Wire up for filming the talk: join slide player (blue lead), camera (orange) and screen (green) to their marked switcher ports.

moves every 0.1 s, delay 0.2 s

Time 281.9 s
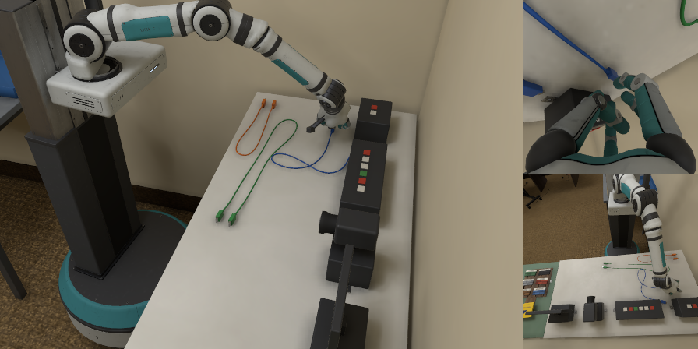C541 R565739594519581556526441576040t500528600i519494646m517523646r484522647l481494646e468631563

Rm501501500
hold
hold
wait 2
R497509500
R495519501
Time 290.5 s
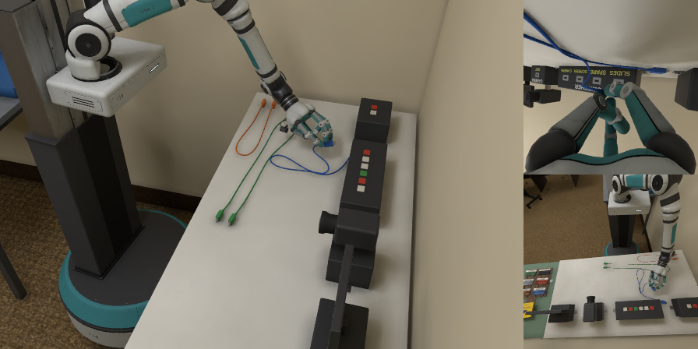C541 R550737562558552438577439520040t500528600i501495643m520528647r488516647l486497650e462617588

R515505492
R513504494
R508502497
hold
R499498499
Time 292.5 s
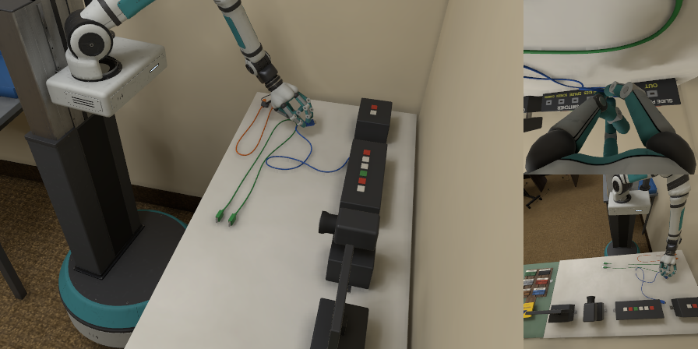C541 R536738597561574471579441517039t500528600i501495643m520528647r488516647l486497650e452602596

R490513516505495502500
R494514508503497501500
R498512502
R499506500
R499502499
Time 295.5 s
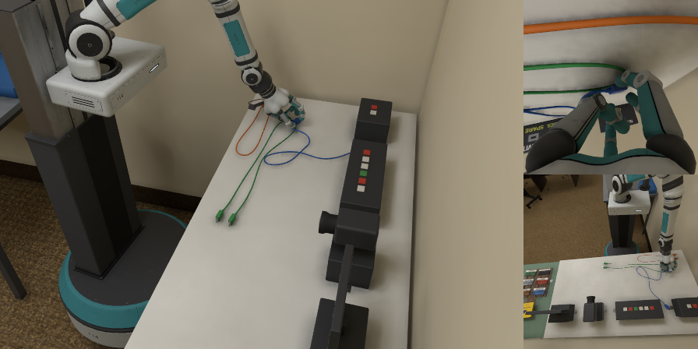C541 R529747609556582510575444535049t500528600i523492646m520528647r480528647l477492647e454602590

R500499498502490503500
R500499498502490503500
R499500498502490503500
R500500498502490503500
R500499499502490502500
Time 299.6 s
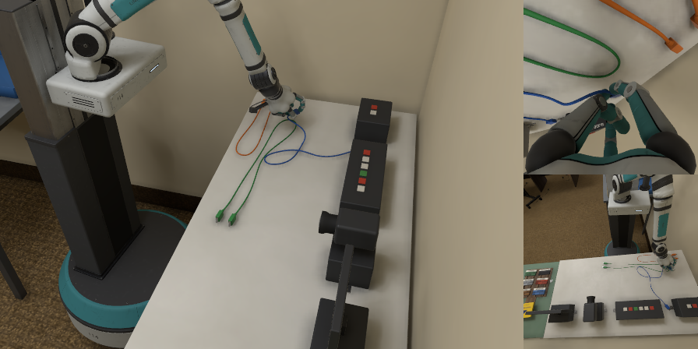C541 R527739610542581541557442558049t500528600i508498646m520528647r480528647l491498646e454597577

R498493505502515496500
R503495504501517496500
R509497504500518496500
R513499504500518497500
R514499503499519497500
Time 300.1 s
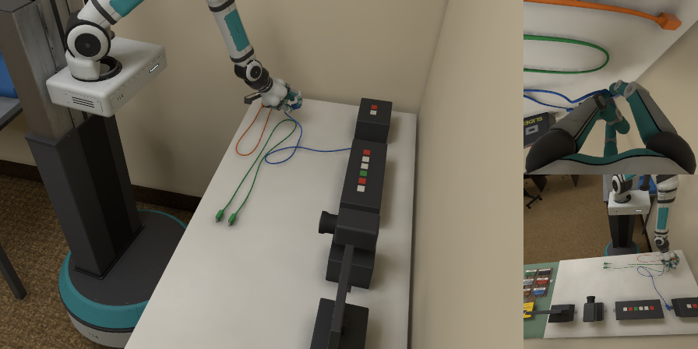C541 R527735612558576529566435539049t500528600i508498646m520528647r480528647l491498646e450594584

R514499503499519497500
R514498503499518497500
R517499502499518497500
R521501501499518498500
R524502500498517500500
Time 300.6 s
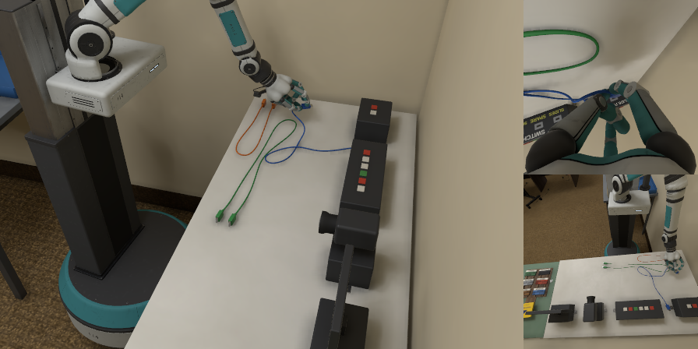C541 R535735614568573506572432516049t500528600i508498646m520528647r480528647l491498646e450598594

R526502499498516500500
R530503497499516501500
R534505496499516502500
R536506496499514502500
R534506495500511501500
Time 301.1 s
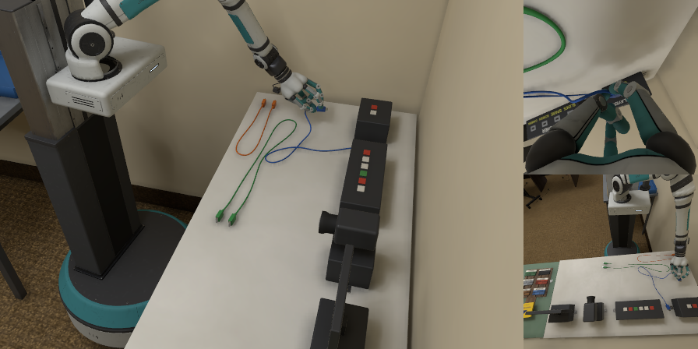C541 R550737613567573483573432495049t500528600i508498646m520528647r480528647l491498646e454608600

R529505493500507501500
R522505493500504501500
R517504494
R513502495500500499500
R509501496
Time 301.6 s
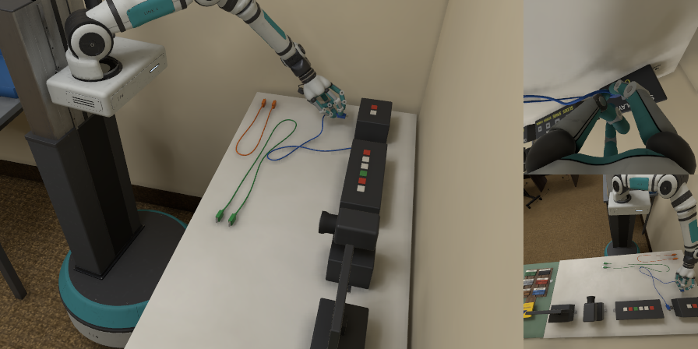C541 R567741610560575471573434483049t500528600i508498646m520528647r480528647l491498646e460624600

hold
hold
hold
R501496498501496496500
R502495497502493494500
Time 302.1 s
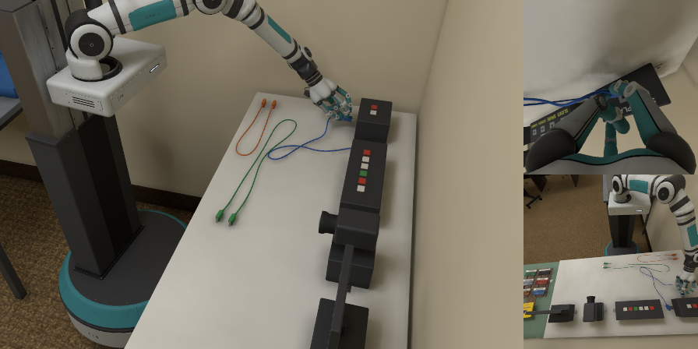C541 R572742609560574471573434483049t500528600i508498646m520528647r480528647l491498646e462628599

R501496497502495496500
R501498499
R502499499
R502499498
R503498498
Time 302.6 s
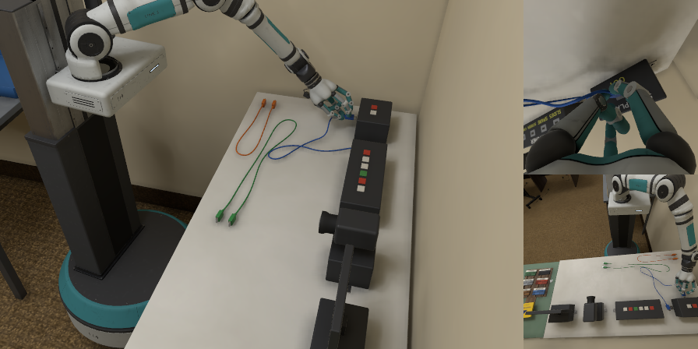C541 R573741608566571476570430486049t500528600i508498646m520528647r480528647l491498646e462626597

R503498499
R502498498
R502498498
R502498498
hold
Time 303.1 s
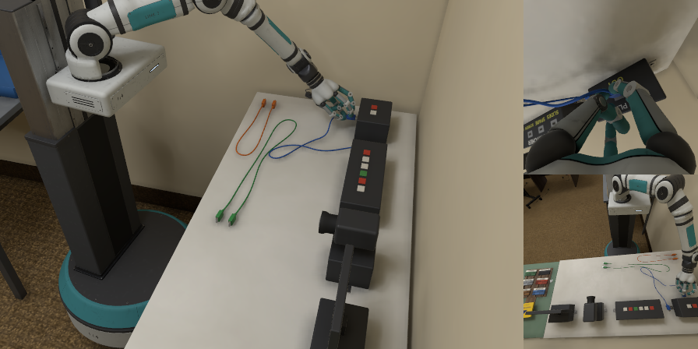C541 R575741608566571476570430486049t500528600i508497646m520528647r480528647l491497646e462627597

hold
R503497498500499497500
R505496497500499494500
R506495496501499492500
R507495496503499490500i496507498l505507498
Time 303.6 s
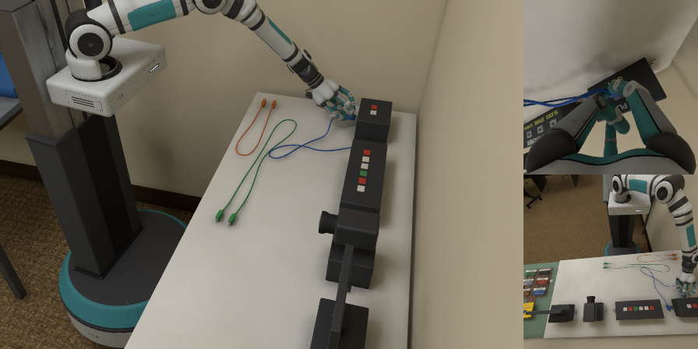C541 R576741608567570477570429487049t500528600i508495646m520528647r480528647l491495646e462627597

R509495496502500489500i494512496l508513496
R510494496501500489500i492518494l510519493
R511494496500500491500i488521491l512523490
R514492496i486522488l515523487
R516491495i484522485l516523484
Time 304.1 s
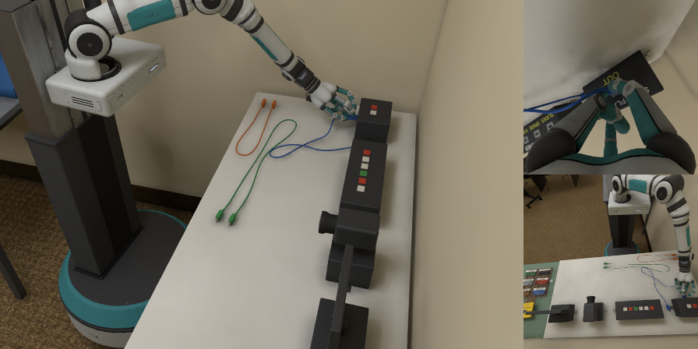C541 R577740607577560479558420485049t500528600i509495648m520528647r480528647l492494648e462628596

R517490495500500496500
R513492496
R508493497
R505495498
R503496499
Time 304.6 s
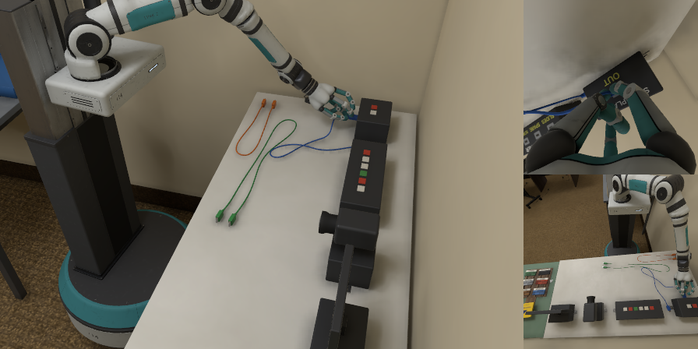C541 R576741608579558480557419486049t500528600i509501647m520528647r480528647l491500647e462628597

R503495498
R504493498
Ri495482499l504482500
Ri496481499l503481500
Ri496482498l504481499
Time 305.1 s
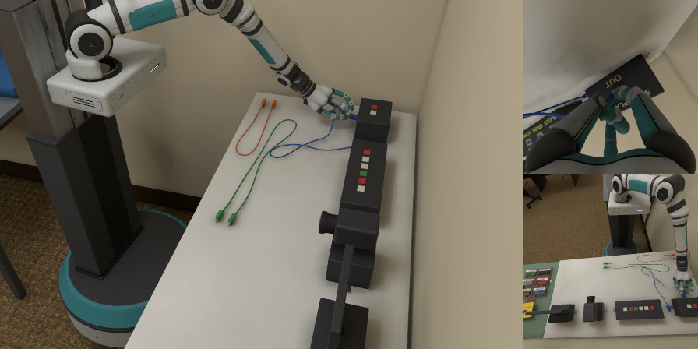C541 R575742608579557480555418486049t500528600i509510645m520528647r480528647l492510645e462628597

Ri491485494l508485495
Ri488494493l511493494
Ri485503493l513503494
hold
Ri499508499l501508499
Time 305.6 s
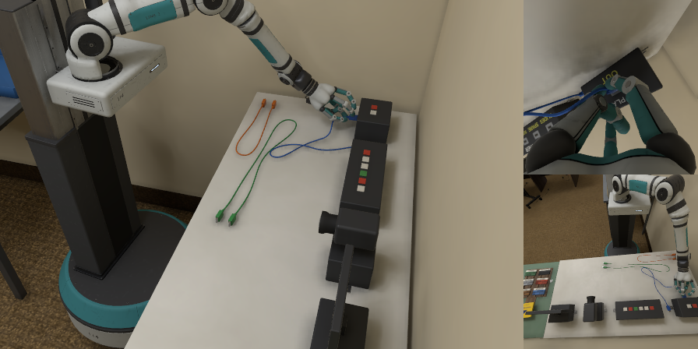C541 R577740607580556479554417486049t500528600i509487646m520528647r480528647l491487646e463628597

Ri510493500l490493500
Ri509489500l491489500
Ri509490499l491488499
Ri508501500l492501500
Ri505507500l495508500
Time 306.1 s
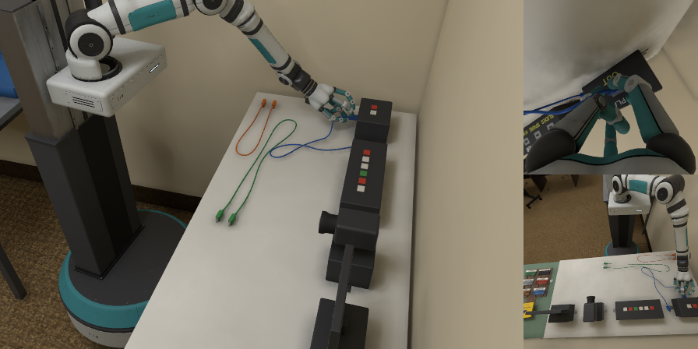C541 R576740608580556479554417486049t500528600i514486646m520528647r480528647l486486647e462628597

Ri503508501l497509501
Ri501506500
Rl500503500
Ri500502500
hold
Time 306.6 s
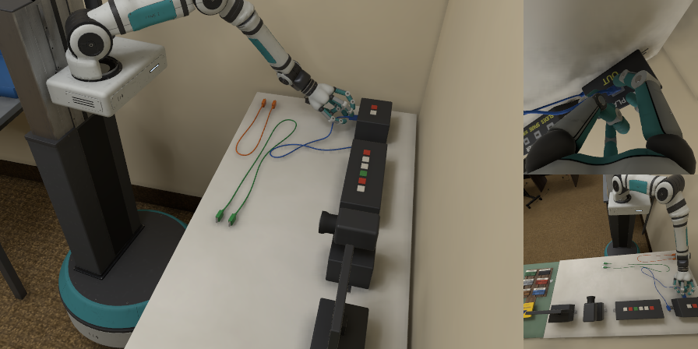C541 R576740608580556479554417486049t500528600i521491647m520528647r480528647l478491647e462628597

hold
R492492501
R485486500500499499500
R480483492499497497500
R479485480499494495500
R486490464500490498500
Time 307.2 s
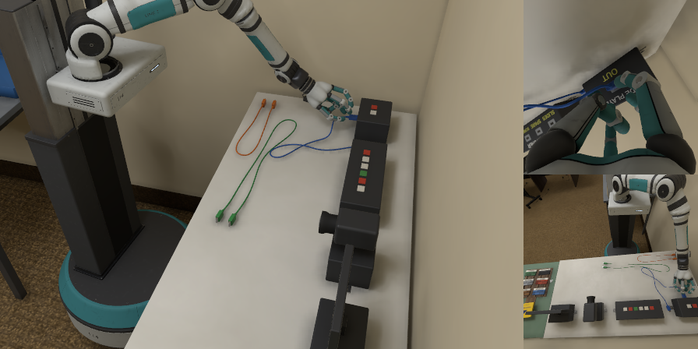C541 R573737608581555480554417486049t500528600i522493647m520528647r480528647l478492647e461624597

R494496453501488504500
R497502451501488510500
R498505454501488515500
R498506463500490515500
R498506476500493512500
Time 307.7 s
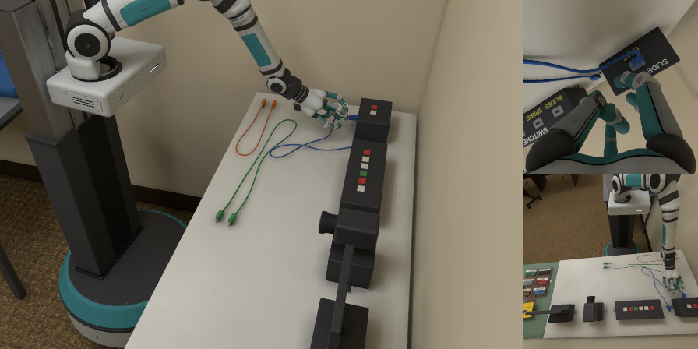C541 R567734589581558494558419496049t500528600i521493647m520528647r480528647l478493647e461612582

R499507487500496509500
R500508490499497508500
R499508489499497508500
R499507490500498507500
R499507493500499504500
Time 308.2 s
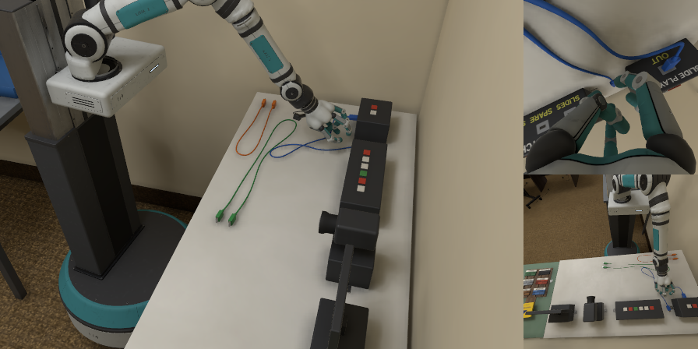C541 R567739577567575504574433504049t500528600i521493647m520528647r480528647l478493647e462612571

R499508496500499503500
R499508498500499503500
R499508497500499502500
R499509498
R499509499
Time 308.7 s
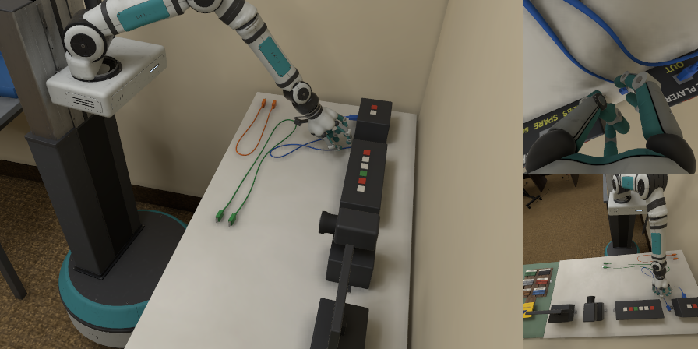C541 R567744574560580504580440506049t500528600i521493647m520528647r480528647l478493647e464615569

R499505500
hold
hold
hold
hold
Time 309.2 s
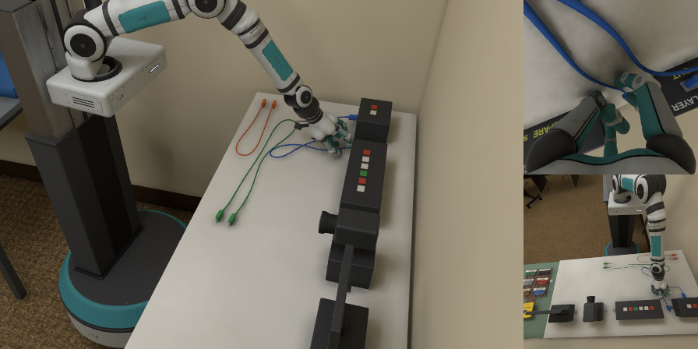C541 R567748573559581505580441506049t500528600i521493646m520528647r480528647l479493647e465618569

Ri488503500l512503500
hold
Ri488503499
Ri489503498l506501499
Rl503501499
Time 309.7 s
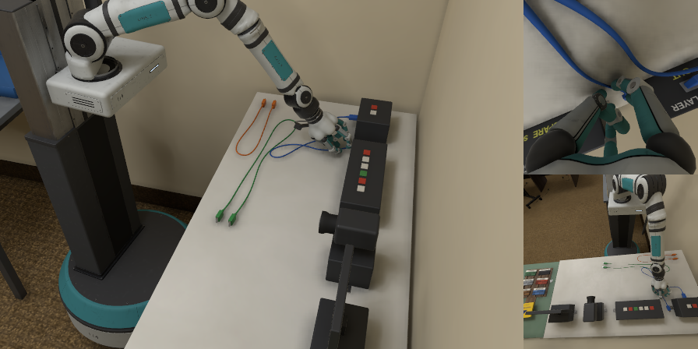C541 R567748573559581505580441507049t500528600i512496647m520528647r480528647l488496647e465618569

Ri497502499
Ri500501499
hold
hold
R494499499
R490500499500501500500
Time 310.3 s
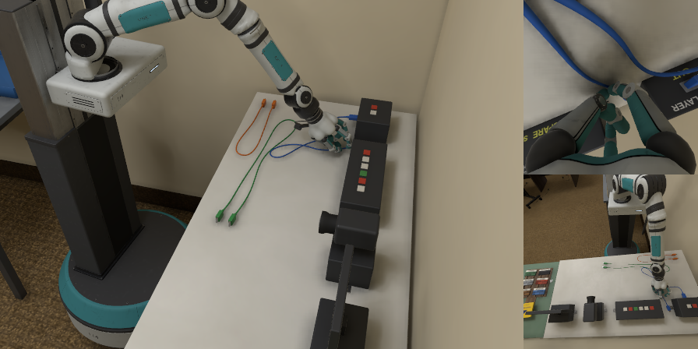C541 R567748573559581505580441507049t500528600i506499645m520528647r480528647l491497646e465618569

R486500500
R482499501500502500500
R478499500500503500500l501500500
R477499500500503500500l502500500
R477499499500503500500l503501499
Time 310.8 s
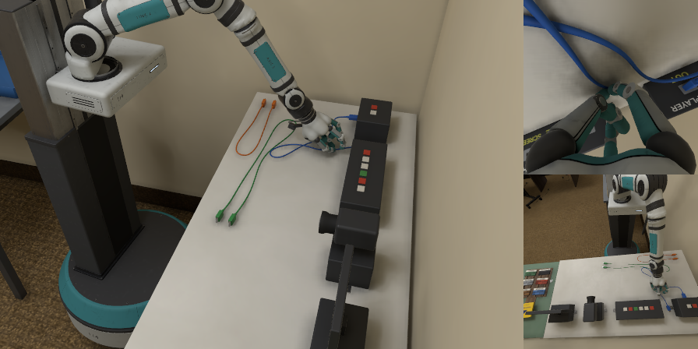C541 R560749573559581504581441504049t500528600i506499645m520528647r480528647l491497646e464615569

R477499499500503500500
R477499500500502500500l503501499
R478499500500502500500
R479499500500503500500
R482499500i499499500
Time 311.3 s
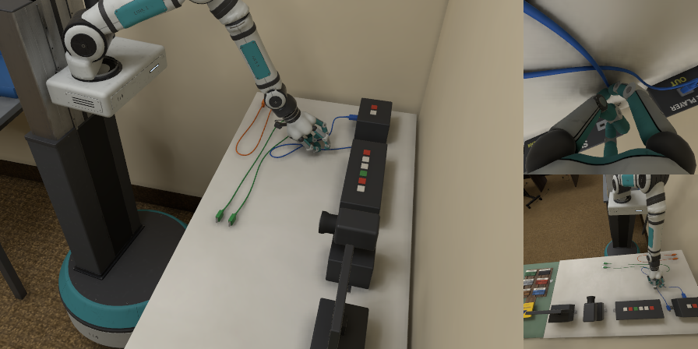C541 R548749573559581501581441501049t500528600i507499646m520528647r480528647l493498646e461609570

R487499500500501500500
R493499499l502500499
R497499500
hold
hold
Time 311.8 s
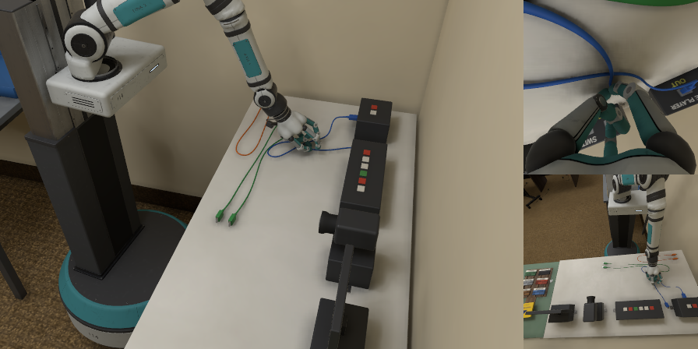C541 R542749573559581499581441498049t500528600i507499646m520528647r480528647l493498646e460606571

hold
R508495498500497500500
R518492497500495500500
R528494498
R534497499500499500500
R536498500
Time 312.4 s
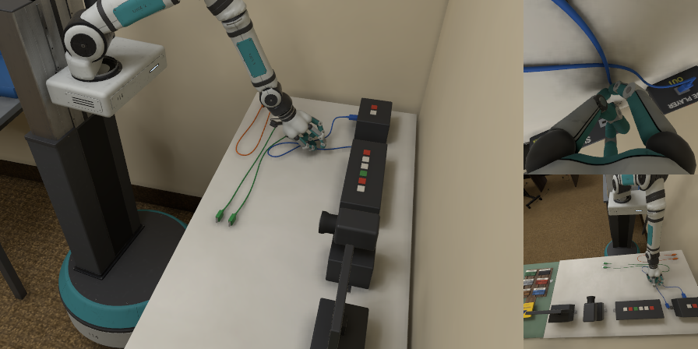C541 R547747573559581502581441502049t500528600i507498646m520528647r480528647l493498646e460607570

R533499500
R525501500
R516503500
R504504500
R495504499
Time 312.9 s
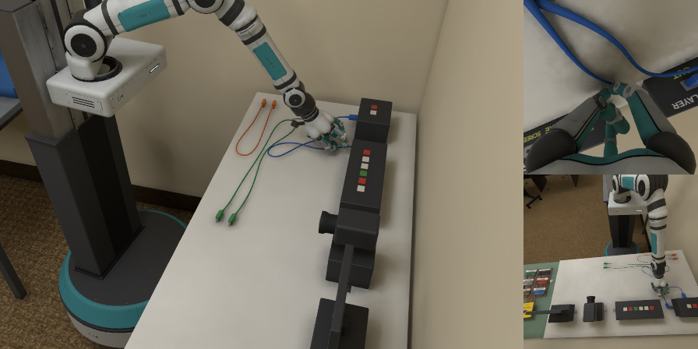C541 R564748573558581502581442502049t500528600i507498646m520528647r480528647l493498646e464616570

R488502498
R483501497
R481501497
R480501497
R479501498
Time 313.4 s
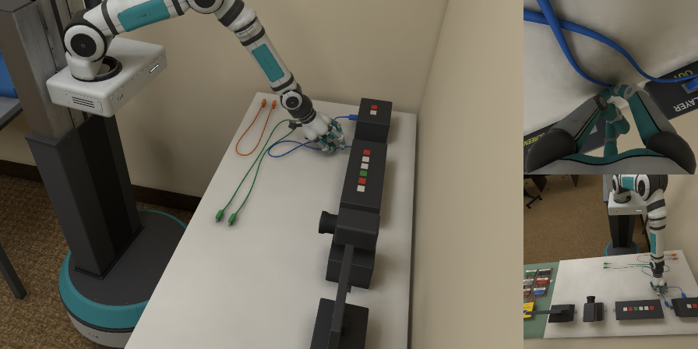C541 R561749573559581502581441502049t500528600i507502645m520528647r480528647l493499646e464616570

R479501498
R478501499500501500500
R476500501500502500500
R475500502500502501500
R476500501500502501500
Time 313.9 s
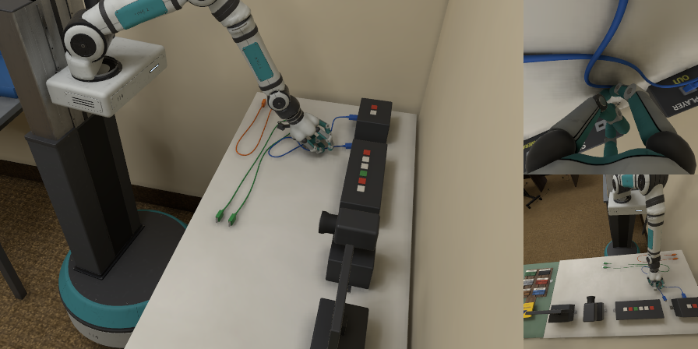C541 R551749572559580501580440501049t500528600i506502645m520528647r480528647l493499646e462611569

R479501501500502500500
R483501501500502500500
R489500501
hold
hold
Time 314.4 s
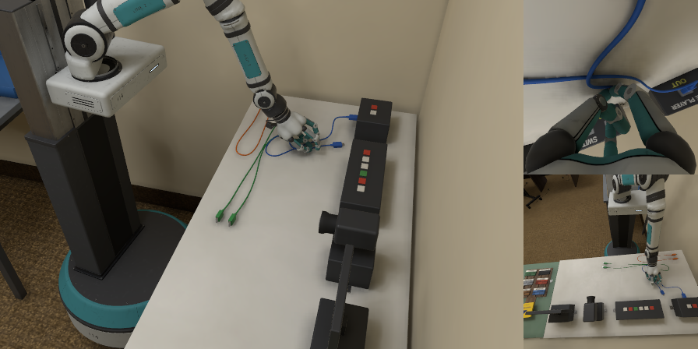C541 R541749573559580499580441498049t500528600i506502645m520528647r480528647l493499646e460607571

hold
Ri510493501l489495501
hold
Ri510493501l489495501
Ri511494503l489495500
Rl489494499
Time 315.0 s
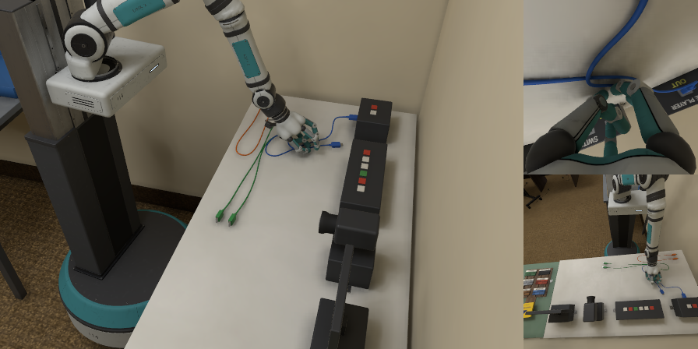C541 R541749573559581499580441498049t500528600i511499644m520528647r480528647l487497645e460606571

Ri508495503l489493499
Rl486492502
Rl487493505
Rl496497505
Rl507501502
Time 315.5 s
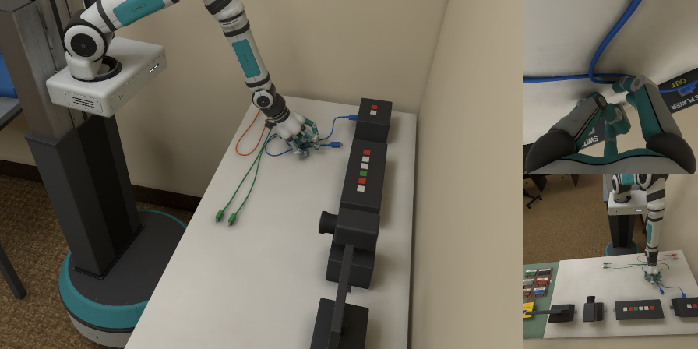C541 R541749573559580499580441498049t500528600i516497644m520528647r480528647l475491643e460606571

R498503499l512502501
Rl512501500
R499501500l511500500
R503492500l503498502
R510483500l494497503
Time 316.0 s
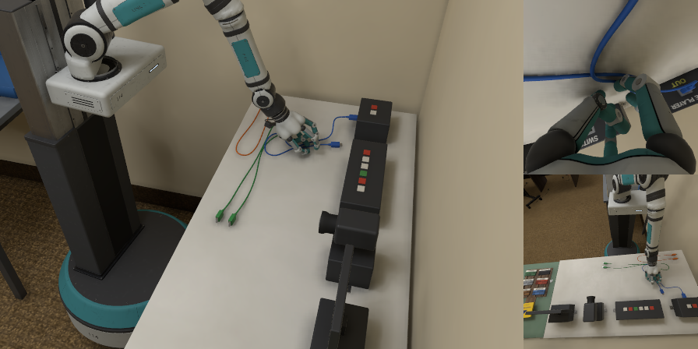C541 R541749573559581499581441498049t500528600i518497644m520528647r480528647l486495645e460606571

R521483503500498499500l491498502
R529489506500496500500l492500500
R534495508500495500500
R535497508500495500500
R527503506
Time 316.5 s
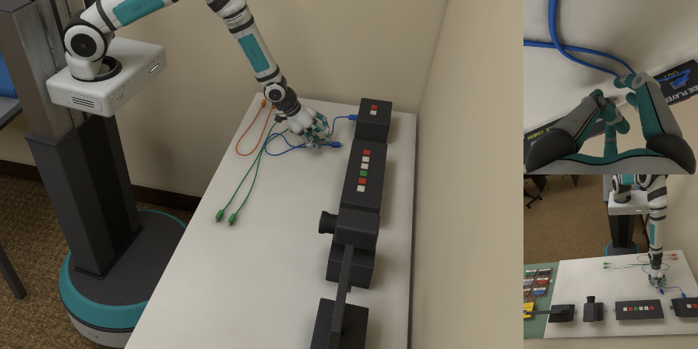C541 R551743575559581501581441501049t500528600i521493646m520528647r480528647l480493647e459605571

R519508504500498500500
R509510503
R503510501
hold
R499501499
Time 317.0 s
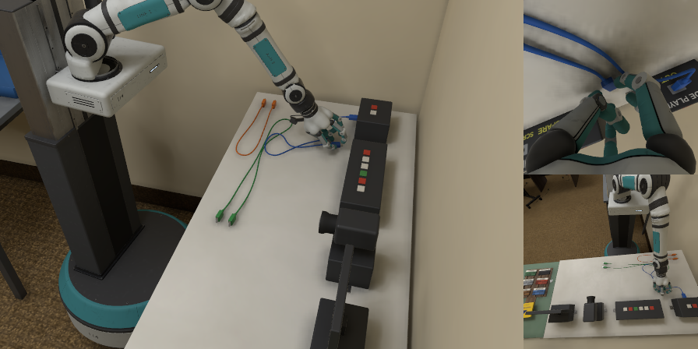C541 R563747578558581504581442505049t500528600i521493646m520528647r480528647l479493647e463614572

hold
hold
Ri493502501l502500500
Ri493502500l512504499
hold
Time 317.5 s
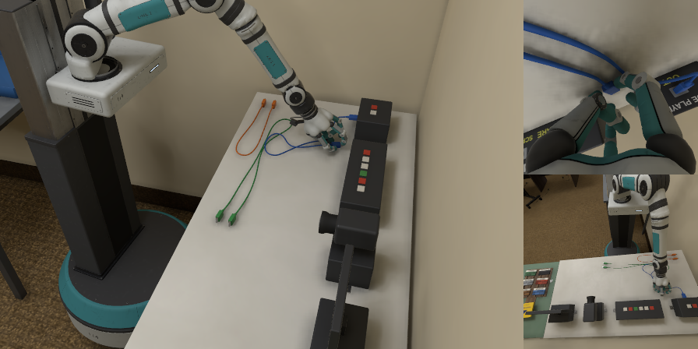C541 R563748578559581504581441505049t500528600i521493646m520528647r480528647l479493647e464616572

Ri496501499l512504499
Ri492502498l513503496
Ri488502496l514502494
Ri483502493l512499492
Ri480501491l507496495
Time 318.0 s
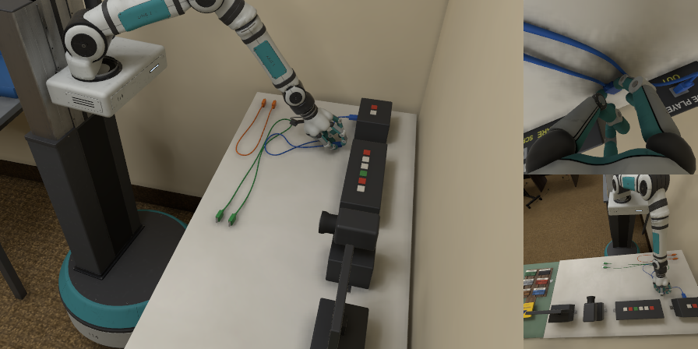C541 R563748578559581504581441505049t500528600i518496649m520528647r480528647l486497649e464616572

Rl503493496
Ri482501491l505493496
hold
hold
R497492499500502499500
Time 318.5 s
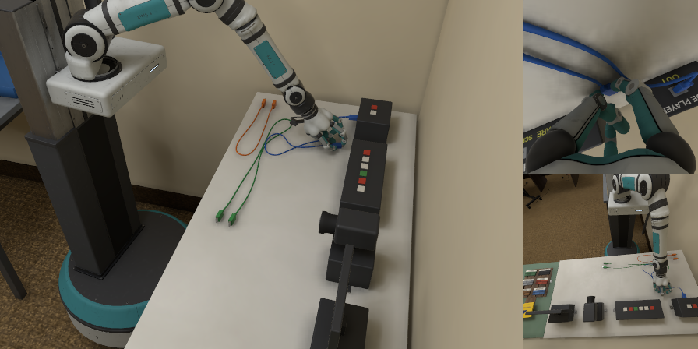C541 R563748578559581504581441505049t500528600i512496647m520528647r480528647l480493648e464616572

R496483500500504499500
R496483502501505498500
R493491502500507497500
R491496501499509497500
R491497500500510497500
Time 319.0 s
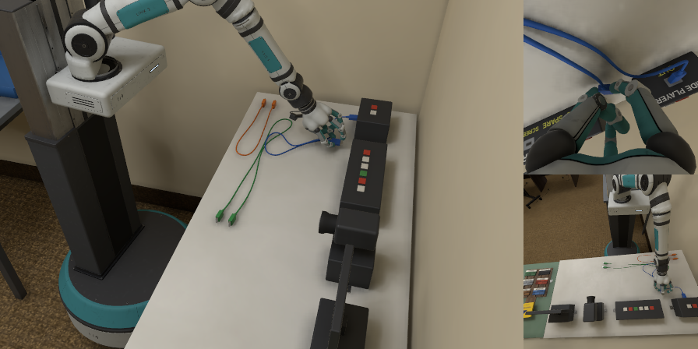C541 R562743578561579501579439500049t500528600i509497646m520528647r480528647l479486649e462612573

R492497500500510497500
R490497501500512497500
R487497502500516498500
R485498503499519498500
R483499504499522499500
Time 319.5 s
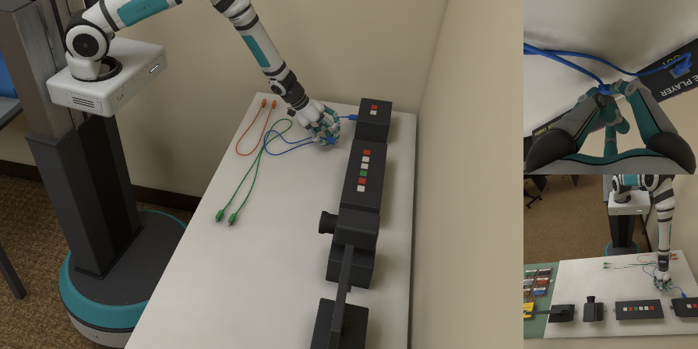C541 R558741579564576487575435484049t500528600i509498646m520528647r480528647l479486649e461609578

R481500504500525500500
R480500503501527501500
R480500503501528502500
R481501503502525503500
R484502503504521504500
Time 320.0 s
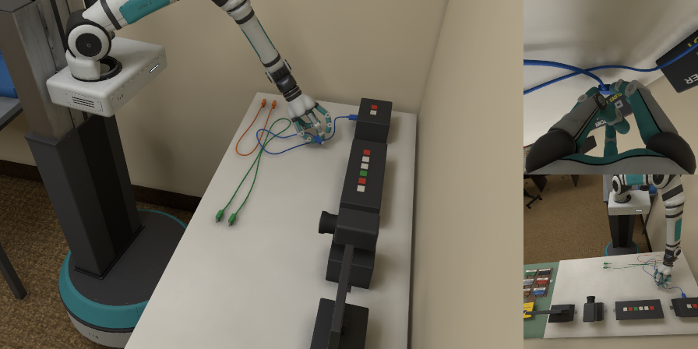C541 R548742580552576461560435454049t500528600i509498646m520528647r480528647l479486649e459610588

R489503501504516503500
R493505501503510502500
R495505500502505501500
hold
hold
